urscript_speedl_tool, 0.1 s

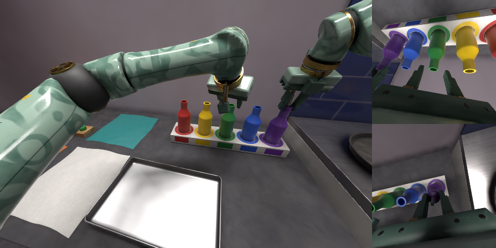R 343 186 379, 5 96 26, 98 0 -20, 27. L 154 181 396, 36 76 54, -84 0 55, 50. Base. Camera 1234, 0 57 82, 100 0 0

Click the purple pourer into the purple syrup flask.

speedl(in_tool([0.000, 0.000, 0.000, 0.00, 0.00, 0.00]), a=5) # right
rq_move(148) # right
speedl(in_tool([0.000, 0.000, 0.000, 0.00, 0.00, 0.00]), a=5) # left
rq_move(140) # left
set_base([0.000, 0.000, 0.00])
